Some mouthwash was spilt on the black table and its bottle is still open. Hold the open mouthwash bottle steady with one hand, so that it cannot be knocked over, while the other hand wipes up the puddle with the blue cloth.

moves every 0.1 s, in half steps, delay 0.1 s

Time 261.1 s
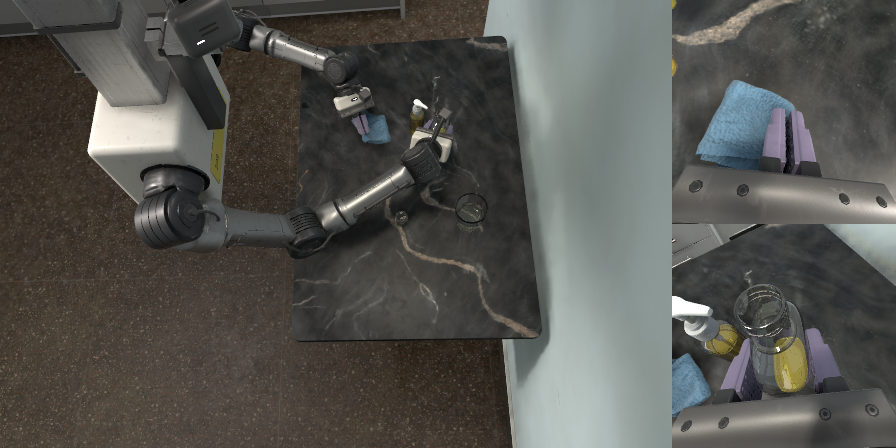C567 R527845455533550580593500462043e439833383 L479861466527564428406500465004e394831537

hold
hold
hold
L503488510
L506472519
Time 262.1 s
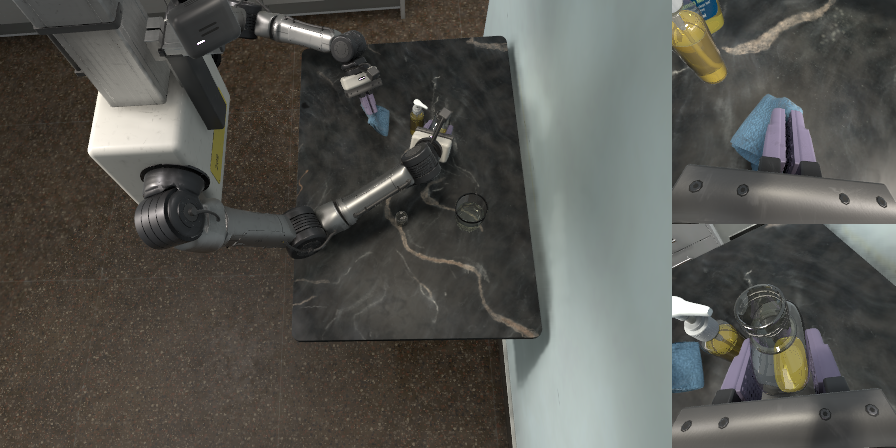C567 R527845455532550580593500463043e439833383 L484849476528564428407500464004e398825543

L547434573497498499500
L563454572
L579472567497498499500
L595486551497498499500
L604492535
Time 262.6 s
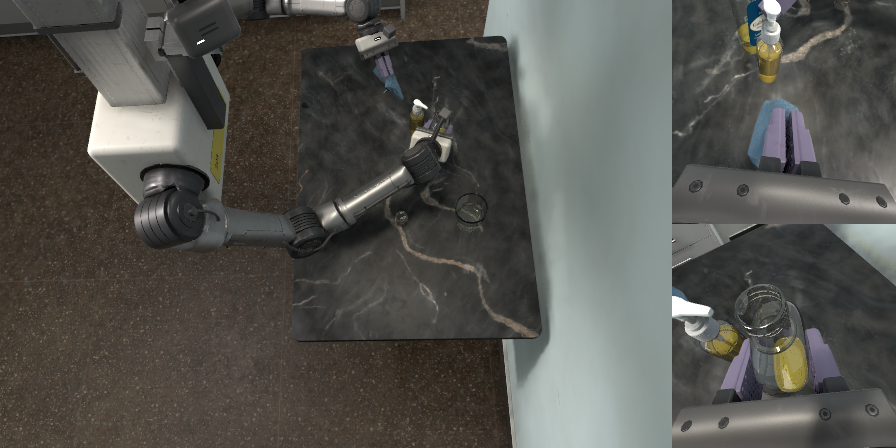C567 R527845455533550580593500462043e439833383 L501834495529562427407500462004e411817548

L611496517499498498500
L613498503499496498500
L610502489499496498500
L608502475499496498500
L604502458
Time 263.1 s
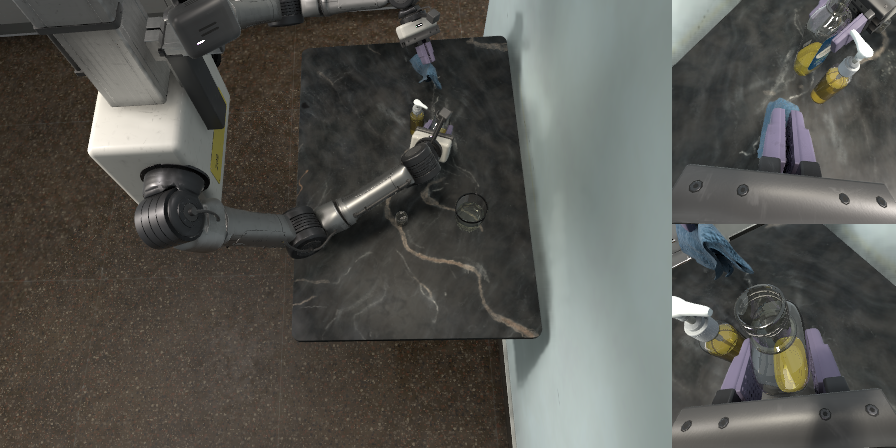C567 R527845455533550580593500462043e439833383 L526833498531561427408500461004e431817539

L597504443499498498500
L588506429497496499500
L577512420
L567528415499496498500
L558548420
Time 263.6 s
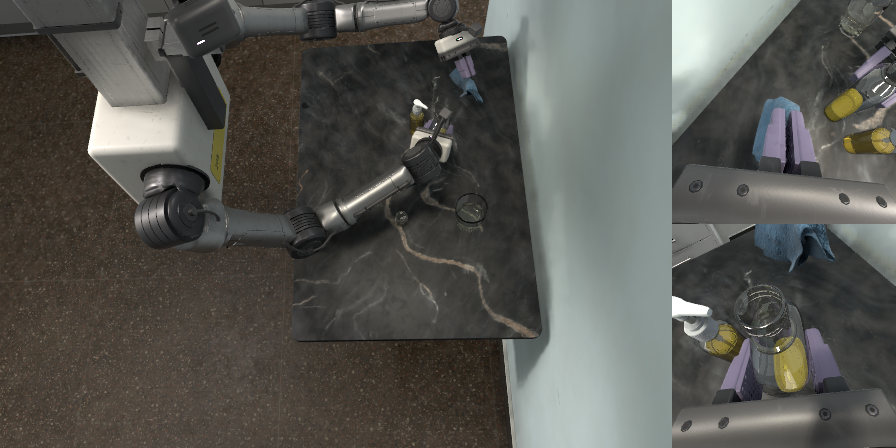C567 R527845455533550580593500462043e439833383 L550834483533559426409500459004e453813522

L545572433497498499500
L533586447
L517586463499496498500
L509576476
L505560488
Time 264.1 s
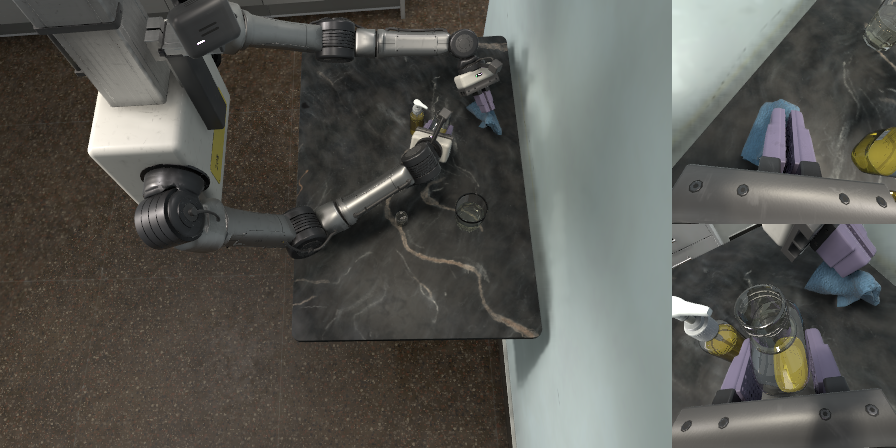C567 R527845455533550580593500462043e439833383 L560851467534557425409500458004e464811503

L504540492500500500500
L501522496
L499510498
hold
hold
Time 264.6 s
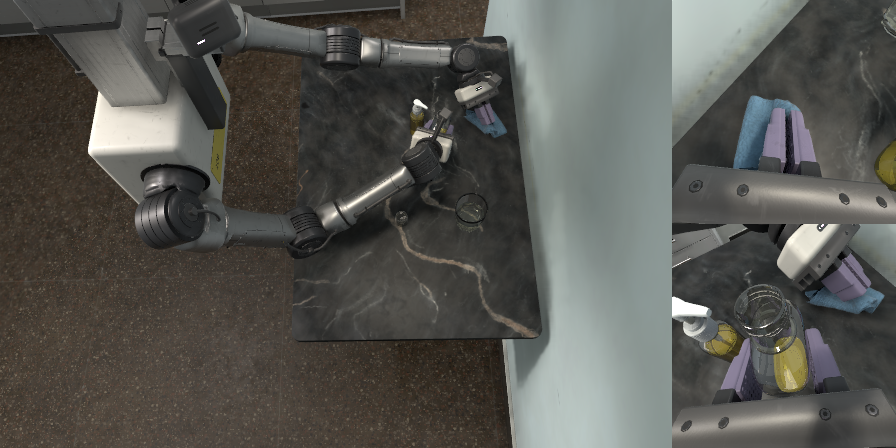C567 R528845455532550580593500463043e439833383 L561860465535557426410501457004e466810497

L500500500500500500500
hold
hold
hold
L500500500
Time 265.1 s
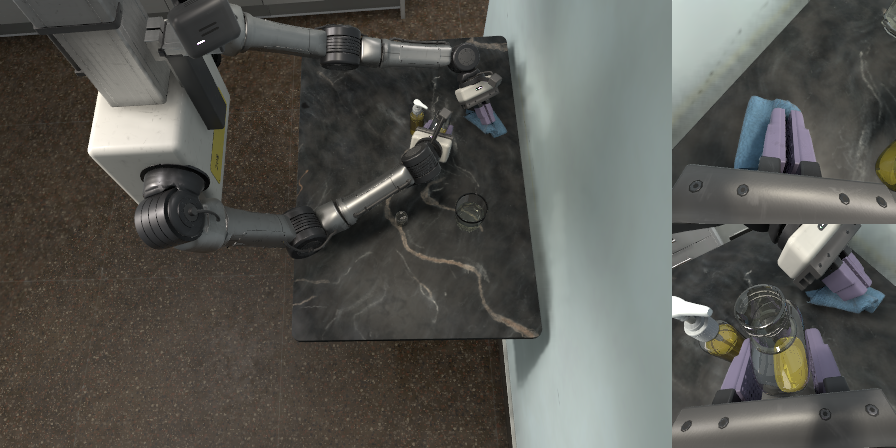C567 R527845455533550580593500463043e439833383 L561859465535557426410501457004e467809497

hold
hold
hold
R500500500500500500525 L500502500500500500540
L500502500500500500540
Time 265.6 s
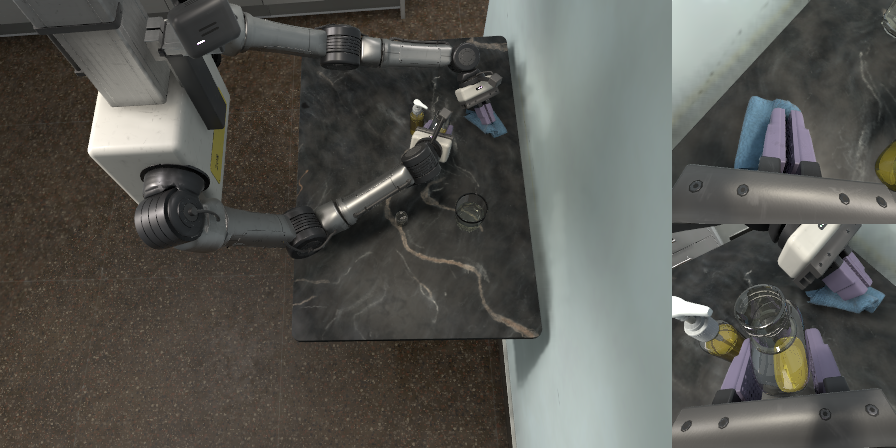C567 R527845455533550580593500463043e439833383 L561859465535557426409501457004e467809497

L500500500500500500540
L499500498500500500540
L500500500500500500531
hold
L500500500
